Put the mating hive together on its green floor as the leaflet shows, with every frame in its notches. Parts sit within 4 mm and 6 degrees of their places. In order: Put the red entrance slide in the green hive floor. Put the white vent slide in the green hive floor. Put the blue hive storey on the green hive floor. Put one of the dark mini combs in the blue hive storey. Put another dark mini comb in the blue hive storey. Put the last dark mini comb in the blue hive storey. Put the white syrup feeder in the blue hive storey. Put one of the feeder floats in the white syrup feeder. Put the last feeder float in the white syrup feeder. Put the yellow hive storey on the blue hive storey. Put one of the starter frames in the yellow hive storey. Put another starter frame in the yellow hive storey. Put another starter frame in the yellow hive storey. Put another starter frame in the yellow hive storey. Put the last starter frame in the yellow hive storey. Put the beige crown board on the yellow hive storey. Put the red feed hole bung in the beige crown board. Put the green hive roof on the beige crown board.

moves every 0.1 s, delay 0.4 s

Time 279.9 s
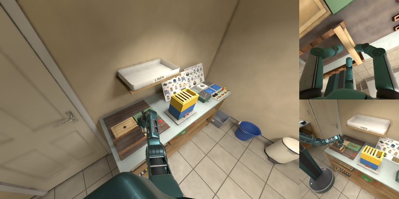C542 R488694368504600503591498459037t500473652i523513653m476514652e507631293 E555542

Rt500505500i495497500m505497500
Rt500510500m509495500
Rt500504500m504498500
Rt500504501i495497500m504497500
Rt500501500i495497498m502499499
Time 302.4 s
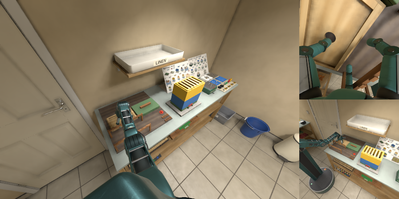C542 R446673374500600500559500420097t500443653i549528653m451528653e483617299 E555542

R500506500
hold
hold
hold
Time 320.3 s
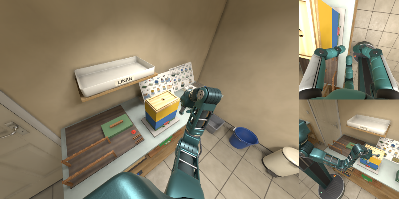C542 R553616352501598520523519405023t500480652i517510652m482510653e542620295 E555542

hold
hold
hold
hold
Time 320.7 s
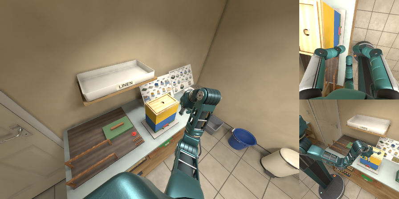C542 R553617352501598520523519405023t500480652i517510652m482510653e542622294 E555542

B500500503
B500500510
B500500522
B500500535
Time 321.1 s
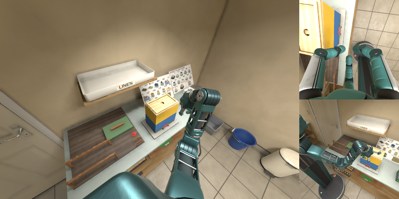C542 R553618352501598520523519405023t500480652i517510652m482510653e542622294 E555542

B500500546
R498500501 B500500556
B500500564
B500500570
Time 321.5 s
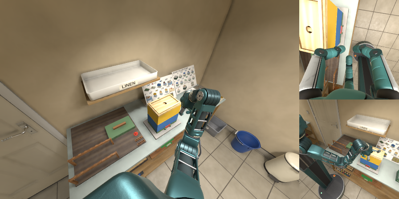C542 R553618352501598520523520405023t500480652i517510652m482510653e542622294 E555542

R499499500 B500500575
B500500578
B500500580
B500500579
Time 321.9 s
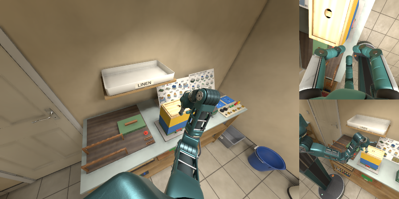C542 R553618352501598520523519405023t500480652i517510652m482510653e543622293 E555542

B500500577
B500500573
B500500567
B500500559
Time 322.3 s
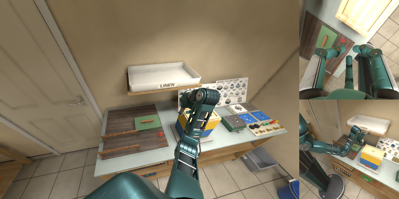C542 R553617352501598520523519405023t500480652i517510652m482510653e543622293 E555542

R501500499 B500500551
B500500541
R501500499 B500500529
B500500517
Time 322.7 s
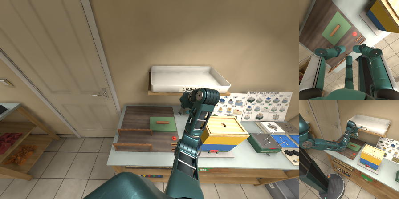C542 R553617352501598520523519405023t500480652i517510652m482510653e543622293 E555542

R502500499
hold
hold
hold
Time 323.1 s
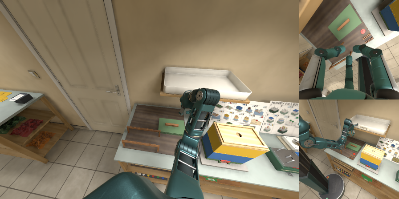C542 R553617352501598520523519405023t500480652i517510652m482510653e542622294 E555542

hold
R502510499499499500500
R505523498498499500500
R508536496497498500500
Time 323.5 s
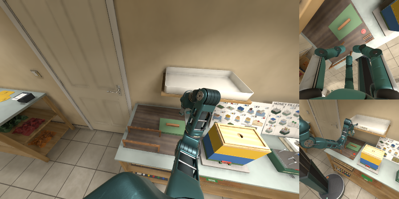C542 R553618352501598520523519405023t500480652i517510652m482510653e542622294 E555542

R510544495497498500500
R512550494497497500500
R512551494496497499500
R511552494496497499500
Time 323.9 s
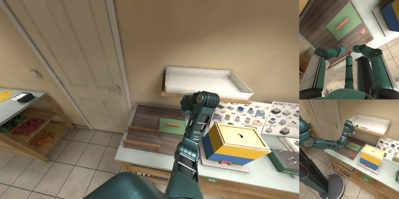C542 R555624351500598518524517404023t500480652i517510652m482510653e542624292 E555542

R511552494496498500500
R512552494497497500500
R512551494497497500500
R511551494496497500500
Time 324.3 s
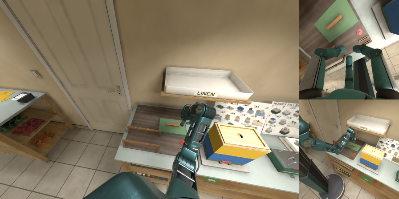C542 R559645349500599512528512405023t500480652i517510652m482510653e539633283 E555542

R511551494496497499500
R511550495497497499500
R511548495497498500500
R508540495497498500500
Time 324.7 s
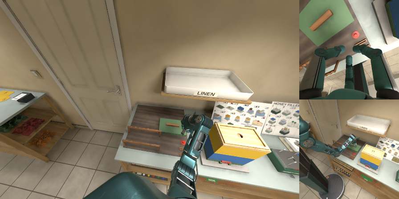C542 R564667346499600507532507405023t500480652i517510652m482510653e538638276 E555542

R506530497
R504521498
R502515499500500500500
R500508500
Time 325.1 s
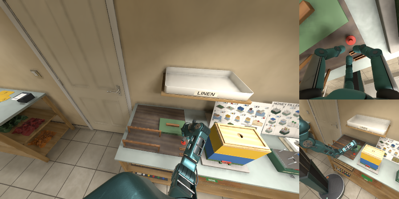C542 R569689344499600501536501407023t500480652i517510652m482510653e538640273 E555542

hold
hold
R500500500
hold
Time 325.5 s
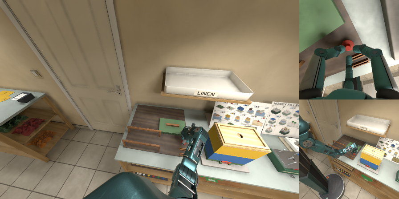C542 R570697343499600500537500407023t500480652i517510652m482510653e538640273 E555542

R499502501
R498504502500499500500
R498508502
R499510500
R500510500
